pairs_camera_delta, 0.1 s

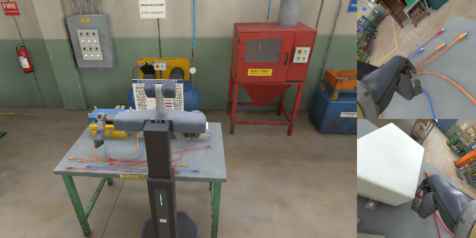R 106 164 2055, 4 84 53, 97 9 -22, 1, tips 18 36 105, 18 58 107, 7 45 63, -10 43 56, -22 42 51. L -641 220 1937, 1 86 51, 11 -51 85, 9, tips 17 -30 106, 17 -65 108, 6 -43 74, -10 -40 66, -21 -39 59. Base. Camera 1232, -3 -86 -51

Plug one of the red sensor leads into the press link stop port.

R: position x=+0 y=-5 z=+7 rotation rx=+0.2 ry=+0.0 rz=+0.0 grip=-1 thumb thumb_x=+2 thumb_y=+16 thumb_z=-8 index index_x=+3 index_y=-16 index_z=-11 middle middle_x=+0 middle_y=-1 middle_z=+0 ring ring_x=+0 ring_y=-1 ring_z=+0 little little_x=+0 little_y=+0 little_z=+0 | L: position x=+0 y=+0 z=+0 thumb thumb_x=+0 thumb_y=+0 thumb_z=+0 index index_x=+0 index_y=+0 index_z=+0 middle middle_x=+0 middle_y=+0 middle_z=+0 ring ring_x=+0 ring_y=+0 ring_z=+0 little little_x=+0 little_y=+0 little_z=+0 | base forward=+0 left=+0 turn_left=+0.0
